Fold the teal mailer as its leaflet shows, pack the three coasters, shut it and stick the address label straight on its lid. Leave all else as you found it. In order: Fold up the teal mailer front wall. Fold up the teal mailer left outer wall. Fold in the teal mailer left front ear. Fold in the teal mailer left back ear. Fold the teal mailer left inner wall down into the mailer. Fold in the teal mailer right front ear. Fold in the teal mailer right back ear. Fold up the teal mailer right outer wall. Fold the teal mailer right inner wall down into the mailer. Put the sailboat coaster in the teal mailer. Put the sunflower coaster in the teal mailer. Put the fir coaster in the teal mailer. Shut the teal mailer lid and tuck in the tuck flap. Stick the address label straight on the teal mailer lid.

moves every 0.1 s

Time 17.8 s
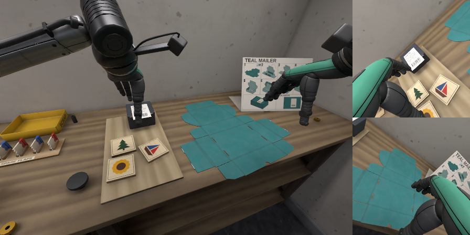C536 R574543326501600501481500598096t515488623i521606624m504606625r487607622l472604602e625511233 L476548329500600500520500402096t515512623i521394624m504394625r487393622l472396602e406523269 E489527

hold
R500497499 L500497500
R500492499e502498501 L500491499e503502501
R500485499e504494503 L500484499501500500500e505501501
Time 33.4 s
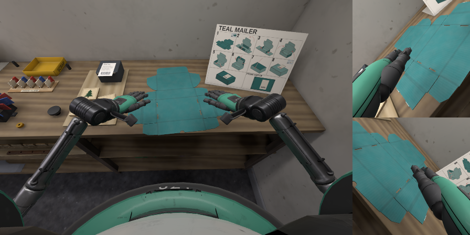C556 R545611331496599510463490592029t555604575i527643596m504653602r483645598l460622586e599586235 L460611329503599510469510406029t555396574i526357597m505346602r482355598l461380589e408589232 E498555

Rl500502497
Rt498501500l500501498
Rl500502497
Rt501500500
R500501504t499500500 L500502505
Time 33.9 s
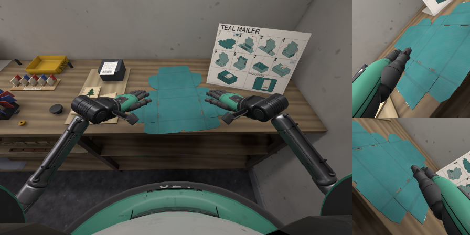C556 R545611331496599510464490593029t555604575i527643596m504653602r483645598l460622587e599586234 L460611330503599510468510406029t555396574i526357597m505346602r482355598l461380589e408589233 E499555

R499508522499501500500 L501510522499497500500
R498515540498502500500t497501500 L503518540498495500500
R498519551498502499500t496502500 L503523551498493501500
R498519552499502499500t499500500 L503524553498493501500
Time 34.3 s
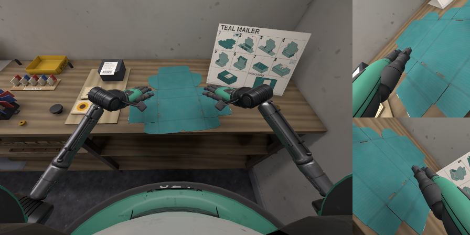C556 R545617347497600507466492594028t553605575i527643596m504653602r483645598l460622587e594588245 L461619345502600507475507403029t555396574i526357597m505346602r482355598l461380589e414591243 E499555

R497519551499502499500t501500500 L503524552498492501500
R497519549499503499500t506498500 L503524549498492500500
R498520548499503499500t501500500 L503526545498491500500
R498522547498504499500t497501500 L503527540498490501500
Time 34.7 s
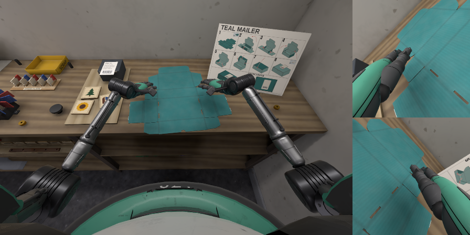C556 R544625367499600504470496595029t556604575i527643596m504653602r483645598l460622587e585588262 L462629365501600503486503401029t555396574i526357597m505346602r482355598l461380589e425591259 E499555

R498523542498504499500t499501500 L502526530497490501500
R498523535498504499500 L501524519498491501500
R499523523499503499500 L500523508499494501500e507497508
R499521513499503499500t501500500 L500521502e501499503
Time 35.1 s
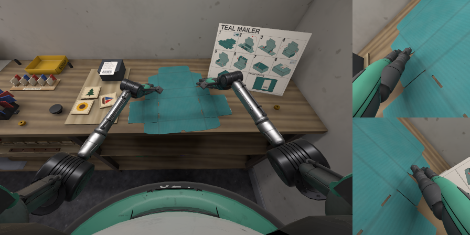C556 R543635379500600500474500597029t556604574i527643596m504653602r483645598l460622586e575584274 L462639371500600499497499400029t555396574i526357597m505346602r482355598l461380589e433589267 E499555

R500520505 L499519499
R500519502 L500516498
R500518500 L501509492
R500516498t498501500 L501503486
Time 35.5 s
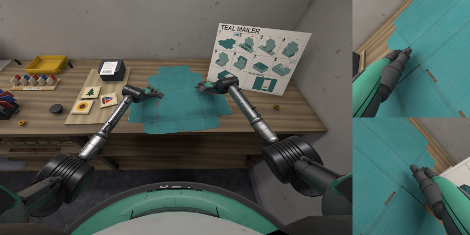C556 R543642380500600500476500597030t557604574i527643596m504653602r483645598l460622586e572584276 L462644369500600500497500400030t555396574i526357596m504344599r482355598l461380589e433589266 E499555

R501510492 L500502481500501500500m500503503
R501504485l500501498 L499501478499502500500m500503504
R501502479499501500500t501500500 L497501474499503500500m500503504
R500501476499502500500m501497504l499502497 L497501472499504500500
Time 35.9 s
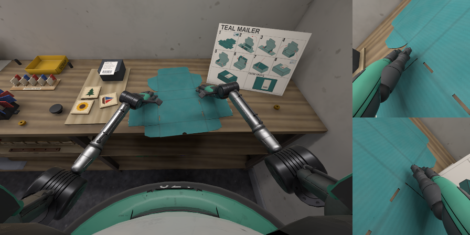C556 R543644374500600501476499597031t556604574i526644596m504656599r483645598l461621588e574586271 L462644361500600501494501400030t555396574i526356596m504345600r482355598l461380589e429592258 E499555

R500501474499503500500 L496501470499504500500i500501502
R500501473499503500500m501496505 L496501468498503500500
R499501471i500499502 L495501465498503500500i500500501m500503504
R499502469498502500500t499500500m500496505 L495501466498503500500
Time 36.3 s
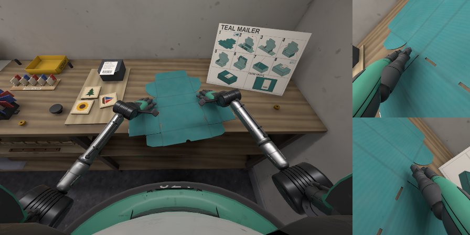C556 R543644364500600502479498598031t556604574i527644596m504655600r483645598l460622587e578591261 L461644348500600501489501401031t555396574i527356596m504345600r482355598l461380589e423594248 E499555

R498502467498503500500i500499501m500496504 L497501478m500503503
R498502465498503500500 Li500503503m500504504
R497502462498503500500 L499502498i500503503
R497502464m501495505 Li500502502m500505505
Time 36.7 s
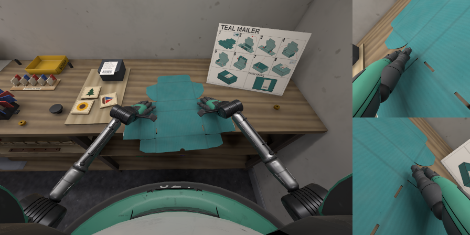C556 R542644350499600502484498599030t555604574i526643596m504655600r483645598l460622587e581594249 L460644344500600501488501401030t555396574i526357598m504346600r482355598l461380589e420594243 E499555

R497502476498501500500i501499502 Li501499498m500505505
Rm501495506
Ri501499501 Lm500505505
R500502499498500499500i501500500m502495506 Lm500506506
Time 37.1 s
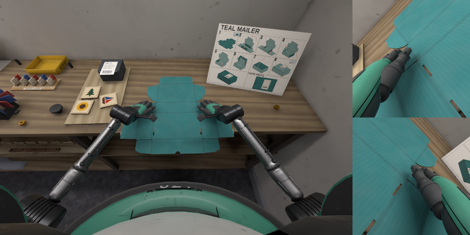C556 R541644346499600502484498599029t555604574i527643597m504654601r483645598l460622587e582594245 L460644344500600501488501401030t555396574i527356596m504346601r482355598l461380589e420594243 E499555

hold
Li500500501m500505505
R499500500m501495506 L500499500
R499489503 L500488504499501500500m501504505
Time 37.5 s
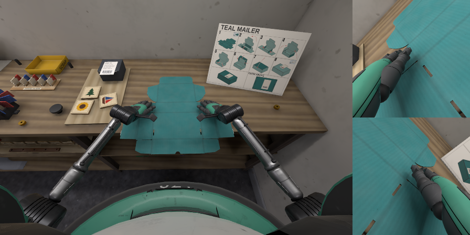C556 R541643346500600501485499599029t555604574i528643597m504653602r483645598l460622587e582594245 L460643344500600501488501401029t555396574i527356597m504348602r482355598l461380589e420594243 E499555

R498479503499498500500i499500500 L498479510500503500500
R498482492501493501500 L488482519502509499500
R496492475504489502500m500503497 L476493523504515498500i500500499m500497498
R495499459505488502500m499504495 L464498527505517498500m499496496
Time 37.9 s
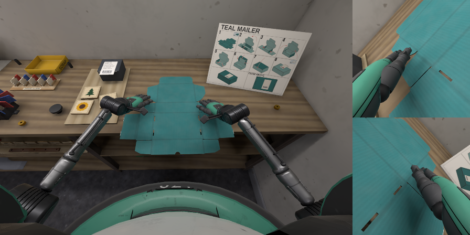C556 R540638340498600505474495597028t555604574i527643597m505651605r483645598l460622586e586593242 L454638352501600504473504404029t555396574i527357597m505348604r483355598l461380589e415591248 E499555

R494500449505488502500 L457499529506517497500i499500500
R494500446504489502500 L457499529507517497500m500498497
R493500446504490502500l500502498 L462499525507517497500i500500501m500497497
R493500446504490502500 L472499520506518497500
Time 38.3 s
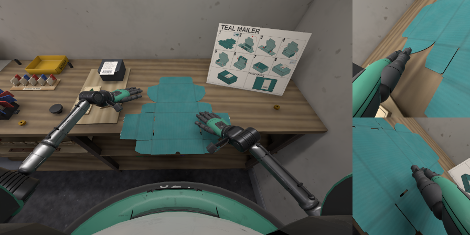C556 R537637319495599511460488591029t555604574i527643597m504653602r483645598l460623586e596588224 L438637363507599512451513414029t555396574i527356597m504347603r483355598l461380589e406583255 E499555

R493501446504489502500 L480498516505518496500
R492503447504487502500l500502498 L486498513505518496500m500499498
R488506449504484502500 L489497511505519496500m500500499
R484509452503483503500 L492498508505519496500m500501500
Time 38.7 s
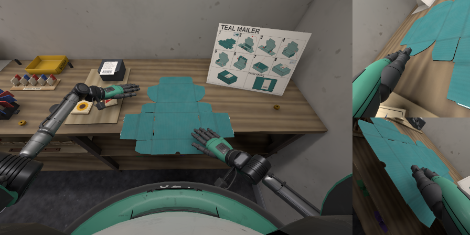C556 R533639298489598516443481580029t555604574i527643597m504653602r483645598l460624584e605577210 L432637368516598515431522431030t555396574i527356597m504346601r483355598l461380589e407579264 E499555

R482513459503484503500 L495498506505517497500
R482518472503486503500 L498499503503511498500
R484521485502489502500
R488522495
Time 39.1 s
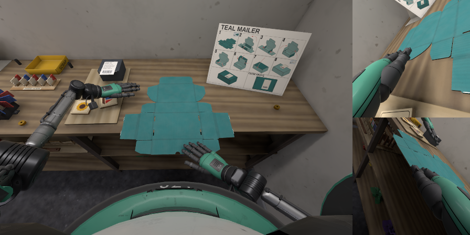C556 R526646288483597517430476568029t555604574i527643597m504653602r483645598l460624584e609573210 L432636369521597516424526441029t555396574i527356597m504347602r483355598l461380589e410577270 E499555

R493521499
R497519501
R499516502
R500515504
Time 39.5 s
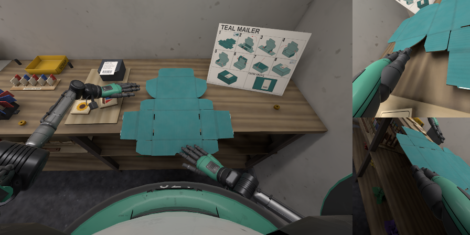C556 R524654288483597517430476568030t555604574i527643597m504654601r483645597l460624584e606576212 L432636369520597516424526441029t555396574i527356597m504347602r483355598l461380589e410577270 E499555

R500514505
R500509504
R500503502
Rr499499500
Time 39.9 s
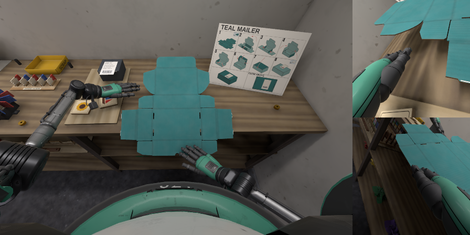C556 R524657289483597517430476568029t555604574i527643597m504653602r483645597l460624584e605578214 L432636369520597516424526441029t555396574i527356597m504347602r483355598l461380589e410577270 E499555

hold
L502503501
L508517505500498500500
Rr499500500 L516529509500497500500
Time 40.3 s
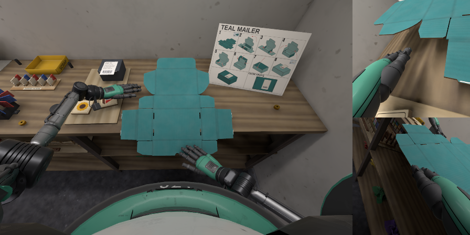C556 R524657289483597517430476568029t555604574i527643597m504653602r483645596l460624584e605578214 L434641371520597516425526439029t555396574i527356597m504347602r483355598l461380589e412577271 E499555

L527527512500496500500
Rr498500500 L535517514
L539508514500497501500
Rr498500501 L539505512500497501500
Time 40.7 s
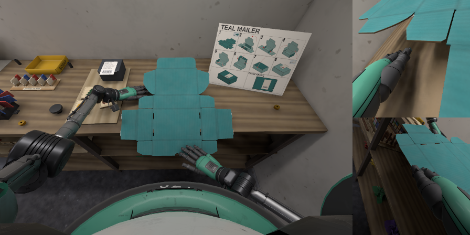C556 R524657289483597517430476568030t555604574i527643597m504653602r482646596l460624584e605578214 L448647376519597516427525436029t555396574i527356597m504347602r483355598l461380589e422578277 E499555

R500500500500500500500 L537502510501497500500
R500499499r499498503 L532502507501498500500
R500493497 L519500504500498500500
R500486496 L507499502500499500500
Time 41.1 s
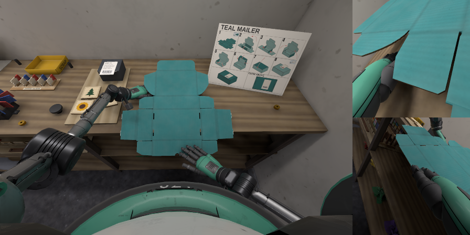C556 R524655288482597517430475567029t555604574i527643597m504653602r482645597l460624584e605578213 L458648379519597517429525434029t555396574i527356597m504347602r483355598l461380589e428578279 E499555

R500483496
R499482498r500499501 Li499503503
R496479503499502499500r501501499
R491476510498504498500 Li500502501
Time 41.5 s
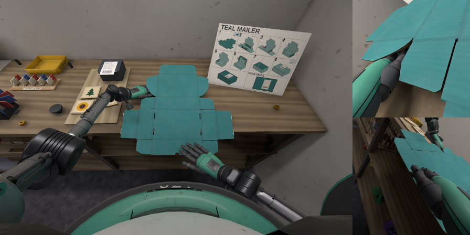C556 R524647289484597517431477569029t555604574i527643597m504653602r482645598l460624584e606575211 L458648379519597518429526434028t555396574i526359600m504347602r483355598l461380589e428579279 E499555

R483474519497506498500 Li500499498
R477474527497507497500 Li501497496
R472476534496508497500 Li501496496
R469480538497509497500 Li501497497
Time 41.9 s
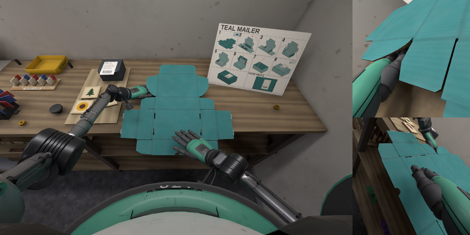C556 R514637300489599513438483577029t555604574i527643597m504653602r482645597l460624584e595585214 L458648379519597518429526434030t555396574i527356596m504347602r483355598l461380589e428579279 E499555

R469490541498509498500
R471501540499508499500 L500500500
R475513536500507500500
R481522528501506501500 Li499501500
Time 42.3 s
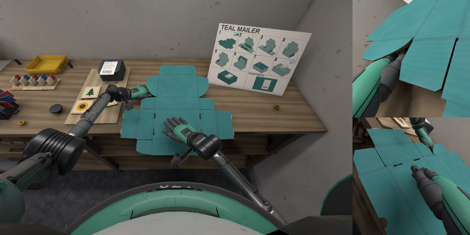C556 R503639315492599512447485584029t555604574i527643597m504653602r482645597l460624584e576596224 L458648379519597518429526434030t555396574i527355595m504347602r483355598l461380589e428579279 E499555

R490525515501504501500
R497523504 Li499501501
R501520499 Li500501501l499498497
R501519499r500500499
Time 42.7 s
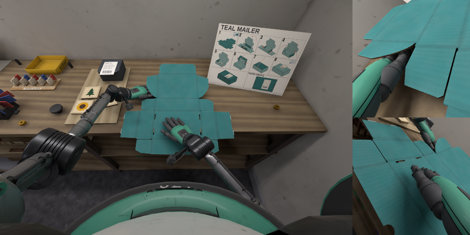C556 R501647319491598515450483585031t555604574i527644597m504657598r482647595l460624584e571598226 L458648379519597517429526434029t555396574i526357597m504347602r483355598l461380589e428579279 E499555

R501515499 Li500501501
Rm501497504r500498502 Li500501501
Ri500499501
Rm501496506 Li500500501
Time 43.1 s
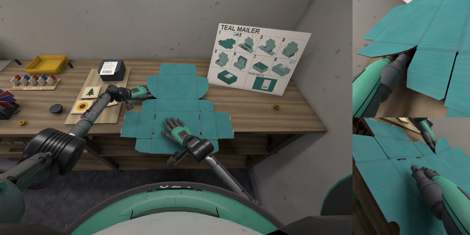C556 R501648319490598516450481584033t555604574i527645595m504658596r482648593l460624584e571598225 L458648379519597518429526434028t555396574i526359598m504347602r483355598l461380589e428578279 E499555

Rm501495507
Ri500497503m501494508r501497504
Rr501496505 Li501498498
Ri500497504m502493508 L499499501i501497497
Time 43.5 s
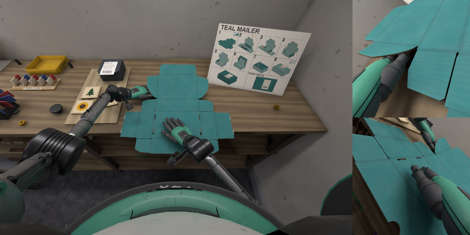C556 R501648319490598517450481584032t555604574i527644595m504657597r482647595l460624584e571598225 L458648379519597518429526434029t555396574i527357598m504347602r483355598l461380589e428578279 E499555

Rm502493508r501495506
Rm502493508r501495506
Rm502491510r501495506 Li500501501
Ri501498502m502490510r501495506 L500498500
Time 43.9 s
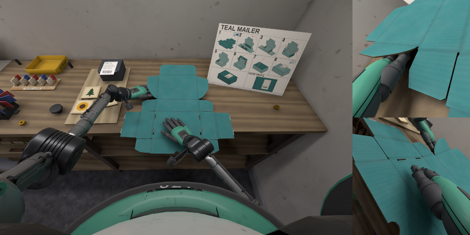C556 R501648319490598517450480584031t555604574i527644597m504656599r482646596l460624584e571598225 L458648379519597518429526434029t555396575i527356597m504347602r483355598l461380589e428578279 E499555

Rm501490511 L500487499500501500500t501500499
Rm501490511r500495506 L500470496500503500500i500499498e479500491
Ri500498502 L500460487500503500500
Rm501489511 L500461475499502499500i500500499
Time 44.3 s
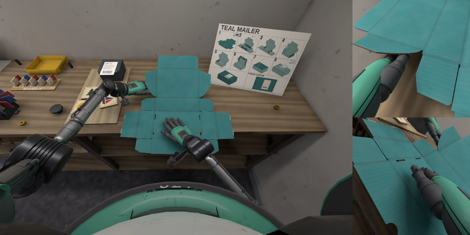C556 R501648319490598518450479584030t555604574i527643597m504655600r482645597l460624584e571598225 L458637376518597518427525436030t554396575i527356596m504347602r483355598l461380589e421579275 E499555

Rm501489512 L501468464499501499500t501499499
Rm501489511r500494505 L502472459i500500501
Rr500494505 L503481456t503500498
Ri499500500m501490510r500496503 L502490454t502500498
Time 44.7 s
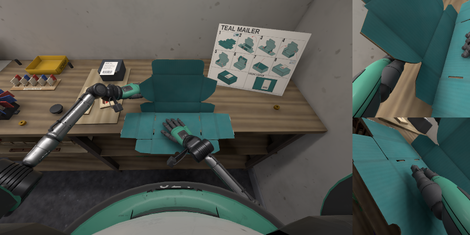C556 R501648319490598517450480584028t555604574i527642598m504653602r482643599l460624584e571598225 L458628359519597517427526436029t553395574i527356596m504347602r483355598l461380589e407581260 E499555

L502498454t504501499i500501500
Rr500496504 L502503454i500499498
Ri500501499 L502511456i500500499
L501521459t504502500
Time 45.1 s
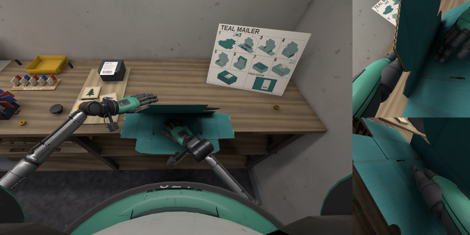C556 R501648319490598517450480584029t555604574i527643598m504653602r482643599l460624584e571598225 L459630341519597517427526436029t554395573i527356596m504347602r483355598l461380589e398581244 E499555

Rr501497503 L500520470i500501501
L500511486
Rr500498503 L500495509t502501501
L501483529t503501501
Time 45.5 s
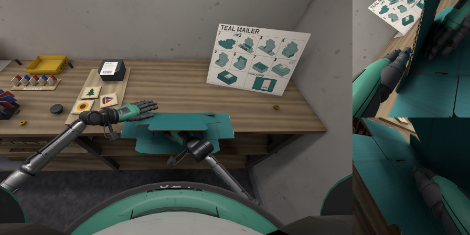C556 R501648319490598517450480584029t555604574i527643597m505653602r483643599l460624584e571598226 L459632338520597517427526436029t556396574i527357596m504347602r483355598l461380588e397580239 E499555

Rr500499502 L499479543t502501501
Rr500499501 L496486548t502501501
Rr500499501 L490494547
Rr500499501 L482499544
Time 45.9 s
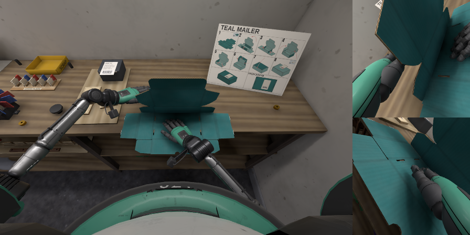C556 R501648319490598517450480584029t555604574i527643597m505653602r483644599l460624584e571598225 L456627356519597516427525437030t558397575i527357596m504347602r483355598l460379588e402581254 E499555

L471503537t501501500
Rr499500500 L460506529501501500500t499500500
L452503519501504500500t498499500
L448498510500507500500t497499500
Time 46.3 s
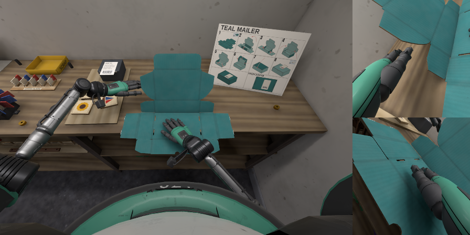C556 R501648319490598517450480584029t555604574i527643597m505654602r482644598l460624584e571598225 L440628366520597516425526440030t557397575i527357596m504347602r483355598l460379588e405578263 E499555

L459495504500507500500t498499500
Rm500490510 L480497502
L496500501
Ll500498497
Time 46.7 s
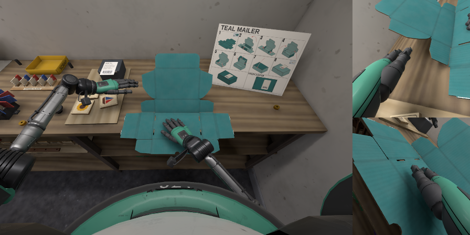C556 R501648319490598517450480584030t555604574i527643597m505654601r482645598l460624584e571598225 L432627366521597515422526443029t556396575i527357596m504347602r483355598l460379588e405575266 E499555

Rr500500499
hold
hold
L500502501
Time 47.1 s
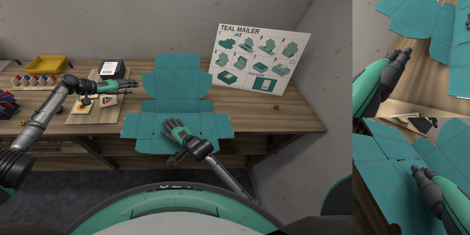C556 R501648319490598517450480584030t555604574i527643597m505654601r482645597l460624584e571598225 L432627366521597515422526443029t556396575i527357596m504347602r483355598l461380588e405575266 E499555

Rm500489511
L500501501
hold
hold
R500493501 L497501478500500501500
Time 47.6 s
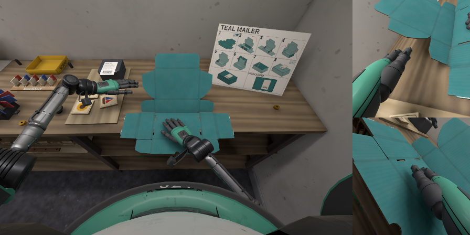C556 R501648319490598517450481584030t555604574i527643597m505654601r482645597l460624584e571598225 L432628366521597515422526443029t556396575i527357596m504347602r483355598l461380588e405575266 E499555

R499481504496499497500m500489512 L496503456499500502500
R502478506495495496500 L496504442498501502500
R508482506495489495500m499498502 L499503442
R518487506494485495500m500504496 L501504442498501501500e473488451
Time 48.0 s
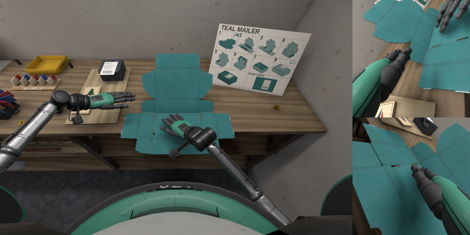C556 R503640321494599510441488580025t555604574i527643597m504644612r482645597l460624584e574598232 L431629344519597514421523444029t556396575i527357596m504347602r483355598l461380588e395576247 E499555

R525489506493484495500m500507493 L504506443498501502500
R530491506493484495500m500506493 L506506444
R530492506494484495500m500506494 L508506444499502500500
R527495507495484495500 L511507445499503499500
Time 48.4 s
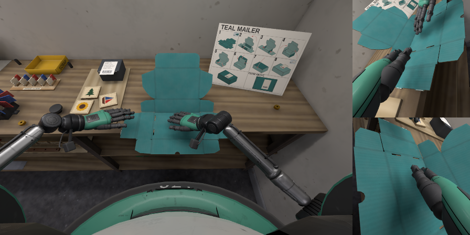C556 R514637323501600501423500564029t555604574i527643597m504653603r482645597l460624584e586593243 L433631320517598512419521445029t556396575i527357596m504347602r483355598l461380588e385568228 E499555

R521496508496484495500 L515509446
R516497511498484494500m500501498 L520510448500502499500
R512497513502484494500m500502498 L524510450500502499500
R510497515504484494500 L527511451500503499500
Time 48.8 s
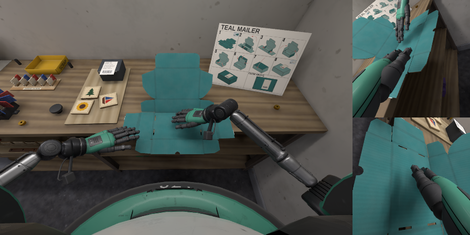C556 R521635328509600502411507545030t555604574i527643597m504654602r482645597l460624584e591588252 L442635300519597512418522447029t556396575i527357596m504347602r483355598l461380588e384561213 E499555

R509498516504484495500 L528513453500504499500
R508498515504483495500m500500499 L531514455500505499500
R507499514505484494500m500499501 L534515459500505499500
R504499510505485494500m500498501 L536518465500506499500
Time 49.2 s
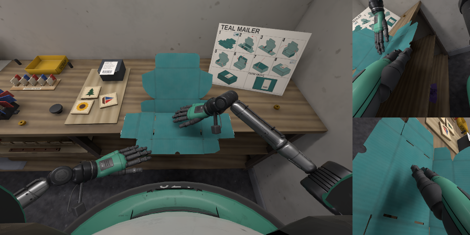C556 R524635334516598511404513524030t555604574i527643597m504654601r482645597l460624584e592585260 L455641282520597511415523453029t556396575i527357596m504347602r483355598l461380588e386560205 E499555

R502501507504486495500m500499501 L536524471499506499500
R501505503502491497500 L531534483495505497500
R501511501 L525541493491503495500
R500518500 L523538500490501494500
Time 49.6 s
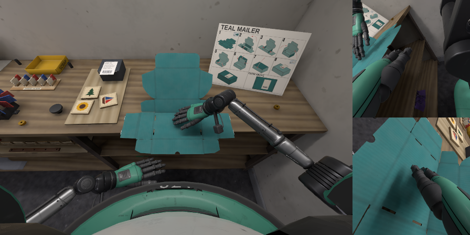C556 R525637336518597515402516514029t555604574i527643597m504653602r482645597l460624584e591584263 L468656275525597502413524456029t556396575i527357596m504347602r483355598l461380588e393571205 E499555

R500522500 L524528504491498495500
R500516499 L527515519494493497500
L529504531498489499500
Rm502497504 L527491528504488502500
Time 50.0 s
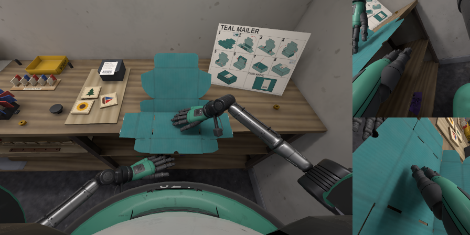C556 R524641336514598516402512515033t555604574i525646593m502658596r482645597l460624584e591585262 L479661284529596499419524446029t556396575i527357596m504347602r483355598l461380588e403583210 E499555

Ri502496504m503495507 L523482514508489506500
Ri502496505m503494508 L519475505510490507500
Ri502496505m502494507 L516473504509490507500l499498497
Rm503494508 L511470505506488505500r500499499e542501462
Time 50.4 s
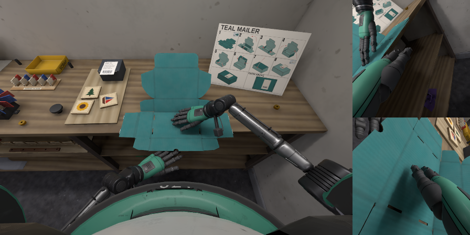C556 R524641336513598517402511515033t555604574i526646593m503657597r482645597l460624584e591585261 L487652286519597514425523438029t556396575i527357596m504347602r483356599l461380589e414585201 E499555

Ri503495506m503493509 L509469506502487503500r500499498l499497496e546499465
Ri503494507m503492510 L508471510500487502500r500499498e545500475
Rm503490511 L507474514499488503500e538504488
Ri503493508 L505478519498491503500r499497496l500498497e524509503
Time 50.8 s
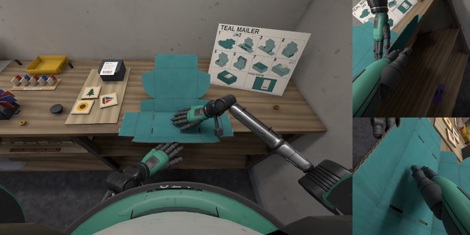C556 R524640337512598517402510515033t555604574i525646593m503657598r482645597l460624584e591585261 L489642290513598515437520425029t556396575i527357596m504347602r485359601l462381590e431586190 E499555

Ri504493508m504490511 L503480523497495503500l499497496e510513517
Ri505492509 L501483528497498503500r496494493l498496495e500516529
Rm505490511 L500488529497499503500r495493492l498495494e496516533
Ri506491510m506489511 L499492522r494491490l497495493e496511524
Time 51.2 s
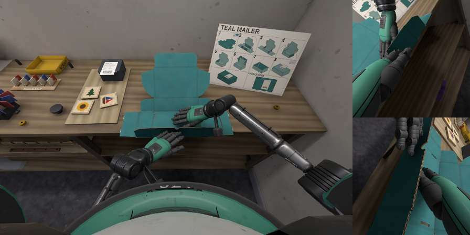C556 R524641337513598516402510516030t555604574i525644597m501655600r482645597l460624584e591585261 L490637298509599510439513422029t556396575i527357596m505347602r488360602l461379587e433592199 E499555

Rm507489511 L499495509m499499500r493490489l499497495e495504510
Ri505493507 L497495492502502499500r493490489e482494496
Ri505493507m507489511 L492493481504505497500r492490489
Rm508489511 L478492477504508496500r492495494
